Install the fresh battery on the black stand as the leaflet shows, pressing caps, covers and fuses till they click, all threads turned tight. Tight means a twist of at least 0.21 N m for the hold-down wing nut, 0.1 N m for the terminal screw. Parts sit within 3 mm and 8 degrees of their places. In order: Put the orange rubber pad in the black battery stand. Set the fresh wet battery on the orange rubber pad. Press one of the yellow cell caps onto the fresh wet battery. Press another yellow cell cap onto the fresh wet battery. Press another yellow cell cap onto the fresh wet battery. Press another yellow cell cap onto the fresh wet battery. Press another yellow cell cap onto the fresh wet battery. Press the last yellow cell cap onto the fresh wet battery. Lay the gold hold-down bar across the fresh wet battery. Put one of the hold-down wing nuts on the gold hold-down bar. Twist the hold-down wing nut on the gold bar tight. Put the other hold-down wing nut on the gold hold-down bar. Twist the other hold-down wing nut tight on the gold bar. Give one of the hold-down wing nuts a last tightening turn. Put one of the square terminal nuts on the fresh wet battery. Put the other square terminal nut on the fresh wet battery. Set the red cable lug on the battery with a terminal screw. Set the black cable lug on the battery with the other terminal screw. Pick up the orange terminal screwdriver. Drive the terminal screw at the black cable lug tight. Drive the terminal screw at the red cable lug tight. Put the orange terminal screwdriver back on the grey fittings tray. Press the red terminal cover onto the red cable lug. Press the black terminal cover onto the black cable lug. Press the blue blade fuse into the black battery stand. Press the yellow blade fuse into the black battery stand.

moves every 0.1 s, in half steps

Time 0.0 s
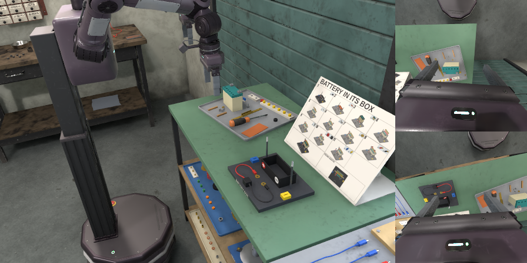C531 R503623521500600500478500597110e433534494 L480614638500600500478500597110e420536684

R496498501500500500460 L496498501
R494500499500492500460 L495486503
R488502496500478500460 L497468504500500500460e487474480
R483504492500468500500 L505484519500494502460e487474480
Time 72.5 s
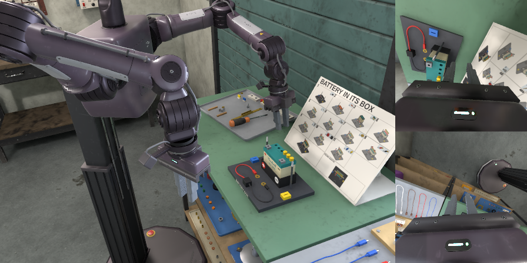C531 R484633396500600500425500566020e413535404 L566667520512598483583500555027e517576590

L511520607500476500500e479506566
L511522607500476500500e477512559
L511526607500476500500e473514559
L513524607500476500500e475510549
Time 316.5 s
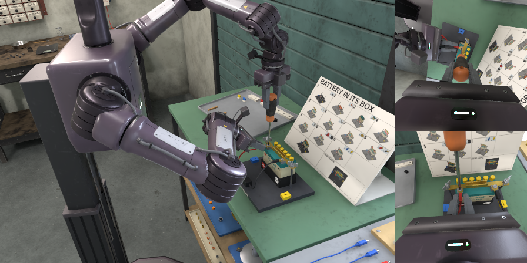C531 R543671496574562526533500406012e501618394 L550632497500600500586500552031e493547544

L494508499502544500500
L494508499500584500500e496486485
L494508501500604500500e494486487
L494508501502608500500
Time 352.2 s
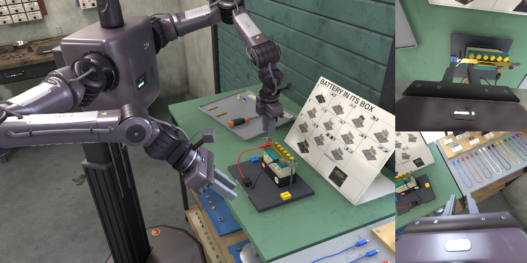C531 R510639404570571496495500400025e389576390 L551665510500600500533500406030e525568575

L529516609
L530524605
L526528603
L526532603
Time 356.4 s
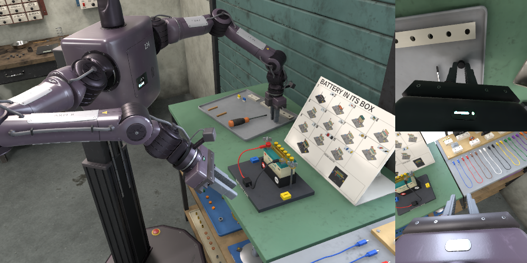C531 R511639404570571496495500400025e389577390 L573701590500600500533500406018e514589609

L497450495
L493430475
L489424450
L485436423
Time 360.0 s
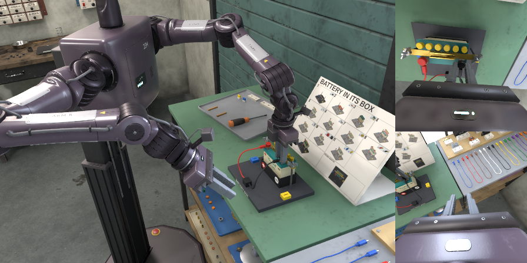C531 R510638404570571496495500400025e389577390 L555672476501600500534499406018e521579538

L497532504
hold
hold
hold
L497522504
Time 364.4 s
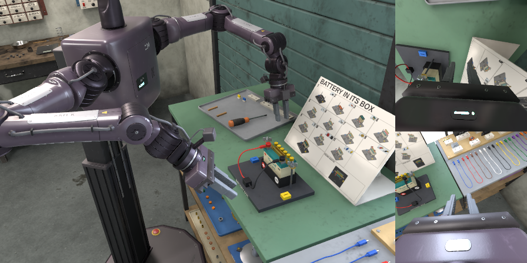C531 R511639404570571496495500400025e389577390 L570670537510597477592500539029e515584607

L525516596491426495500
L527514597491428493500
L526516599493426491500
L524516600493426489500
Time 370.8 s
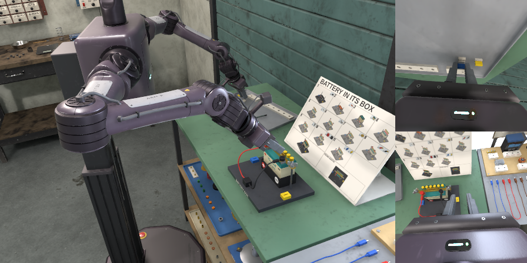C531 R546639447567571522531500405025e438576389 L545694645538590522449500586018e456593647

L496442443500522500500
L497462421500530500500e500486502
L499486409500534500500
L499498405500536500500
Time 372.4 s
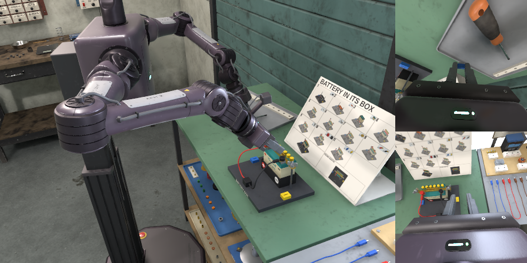C531 R546639447567571522531500405025e438576389 L543686566538590479548500588018e475594637

L493496408500534500500e550506459
L493496408500536500500e549508456
L493498408500536500500e549506452
L491498408498536500500e548506448
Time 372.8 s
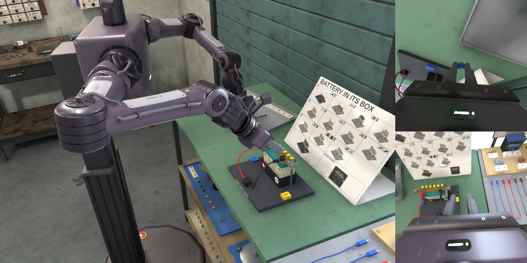C531 R546639447567571522531500405025e438576389 L542686546531590470570500572018e485596628

L491496408498536500500e546502446
L493496410500534500500
L491498410500534500500
L491498410500536500500
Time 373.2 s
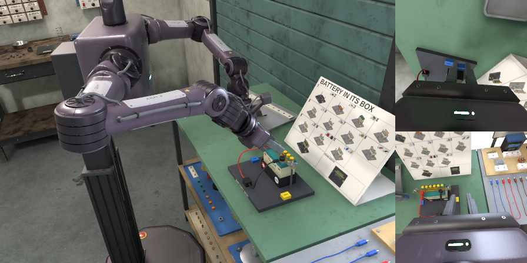C531 R546639446567571522531500405025e438576389 L540686525522590462586500550018e495597615

L491500418500534500500
L494508445498522500500
L494518471498512500500
L495514491
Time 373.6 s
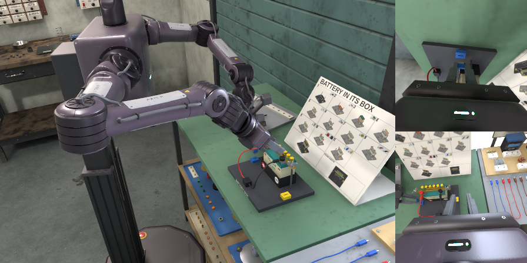C531 R546639446567571522531500405025e438576389 L539688511514590459594501534018e500599605

hold
hold
hold
hold
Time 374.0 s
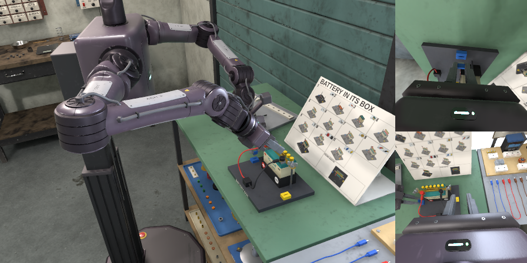C531 R546639447567571522531500405025e438576389 L539688511514590458594500533018e500599604

hold
hold
L497498506
hold
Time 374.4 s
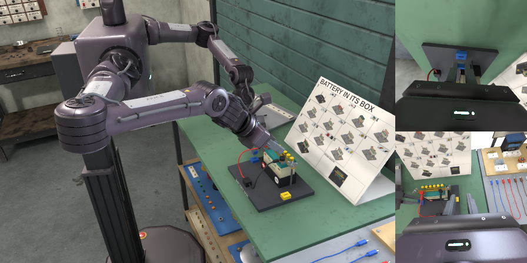C531 R546639446567571522531500405025e438576389 L539688512514590458594500533018e500599604

hold
hold
hold
L498512502500500498500e503500492
L495524503
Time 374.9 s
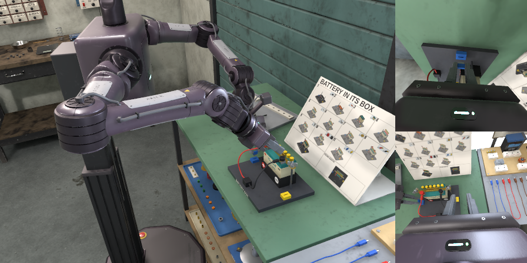C531 R546639447567571522531500405025e438576389 L539690512515590459594500533018e500599604

L495520503
L496510501
L498506502
L498506502
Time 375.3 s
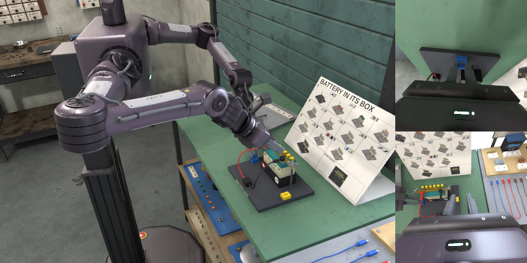C531 R546639447567571522531500405025e438576389 L539693512515590458594500533018e500600604

L498512502
L497518504
hold
L497516504
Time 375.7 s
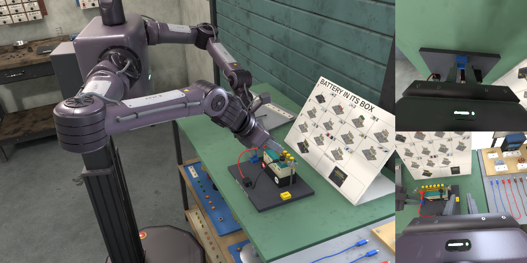C531 R546639447567571522531500405025e438576389 L539693512516589458594499533018e500601604

hold
hold
L498522502
L498528502
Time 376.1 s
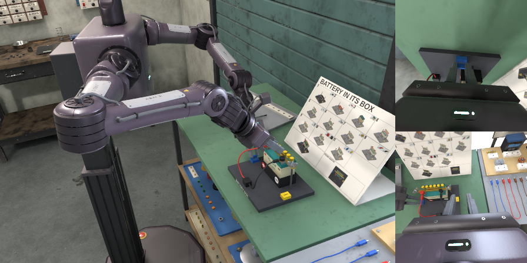C531 R546639447567571522531500405025e438577389 L539693512516589457594499533018e500601604

L497528504
hold
hold
L495530505
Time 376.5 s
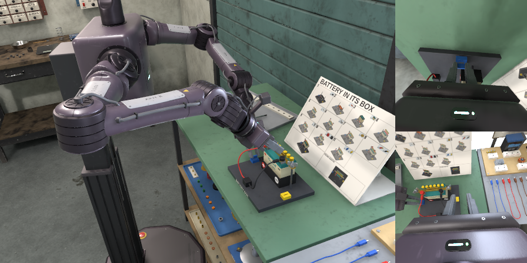C531 R546639447567571522531500405025e439577389 L539694511516589457594499533018e500602604

L495532505
hold
hold
L495524505
L495516505
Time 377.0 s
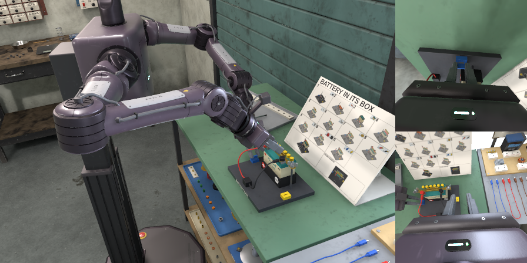C531 R546639447567571522531500405025e439577389 L539694511516589457594499533018e500602604

L495508505
L495500505504500503511
hold
L495498505
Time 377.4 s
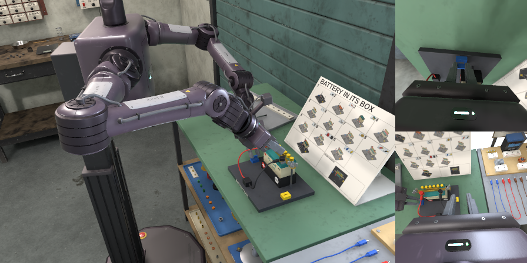C531 R546639446567571522531500405025e438577389 L539694511515590458594500533018e500601604

hold
hold
hold
hold
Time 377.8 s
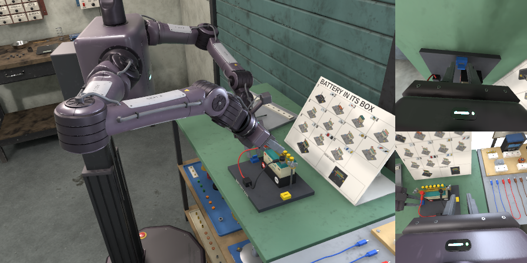C531 R546639447567571522531500405025e438576389 L539694512515590459594500533029e500601604

hold
L500496502
L498494502500500500471
L498494502
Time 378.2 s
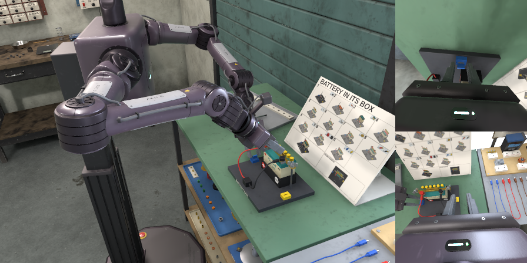C531 R546639446567571522531500405025e438576389 L539693512514590459594500533029e500601604

hold
hold
hold
hold
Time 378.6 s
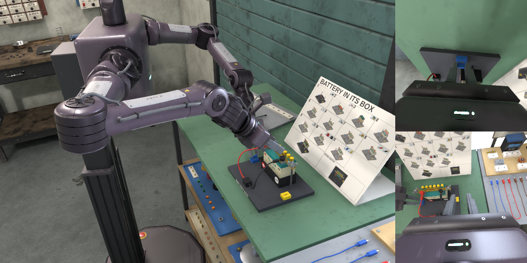C531 R546639447567571522531500405025e438576389 L539693512514590459594500533018e500601604

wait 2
L498508502
L498516502
L498524502
L498530502
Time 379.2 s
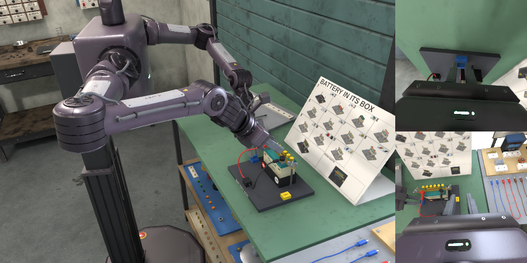C531 R545638447567571522531500405025e438576389 L539693512515589457594500533018e500601604

L498532502
hold
hold
hold
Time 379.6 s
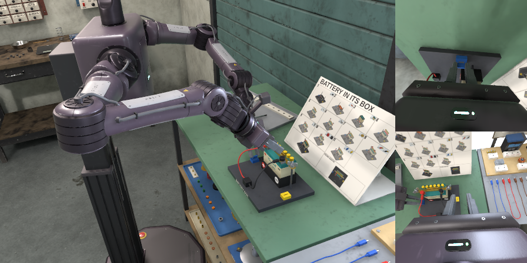C531 R546639447567571522531500405025e439577389 L539693511515589457594500533018e500602604

L497534504
L497536504
hold
L497536506
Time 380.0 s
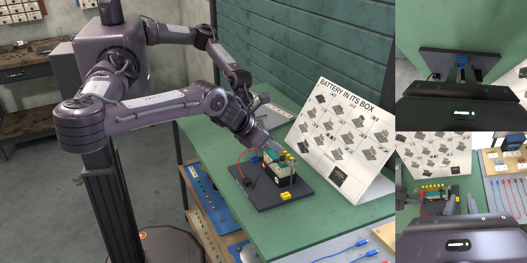C531 R545639447567571522531500405025e439577389 L539693511515589456594500533018e500602604

hold
hold
L497538506
L497540506
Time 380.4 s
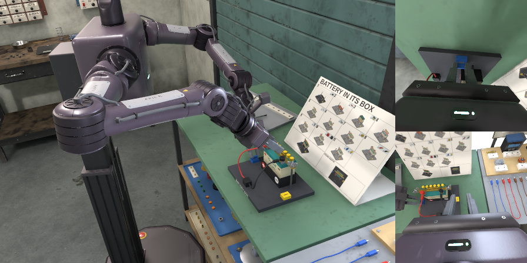C531 R545639447567571522531500405025e439577389 L539693511515589456594500533018e500602604

L497540506
hold
hold
hold
L497526506e504502488
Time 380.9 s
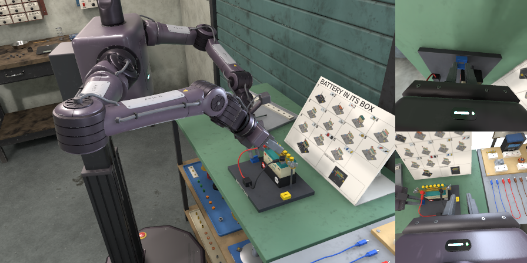C531 R545639447567571522531500405025e439577389 L539694511515589456594500533018e500603604

L495516505e506496489
L495506505
L495498505
L495496505
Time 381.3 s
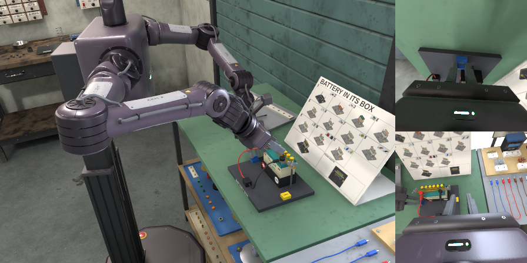C531 R546639446567571522531500405025e438577389 L539694511514590458594500533018e500601603

hold
hold
hold
hold
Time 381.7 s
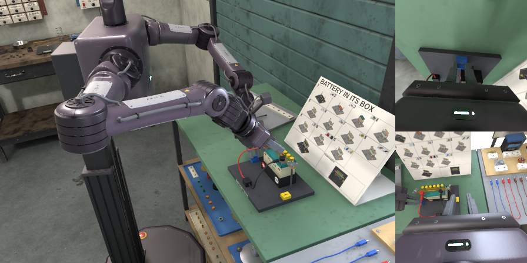C531 R546639446567571522531500405025e438576389 L539694511515590458594500533018e500601603

L497498506500500500511
hold
hold
hold
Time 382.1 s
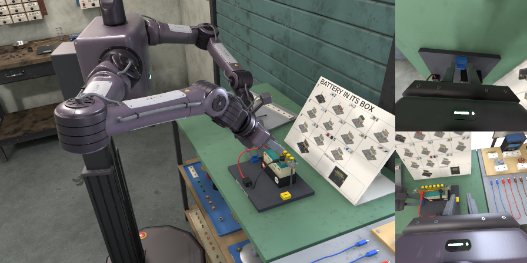C531 R546639447567571522531500405025e438576389 L539694512515590458594500533029e500601604

hold
hold
L498500500
hold
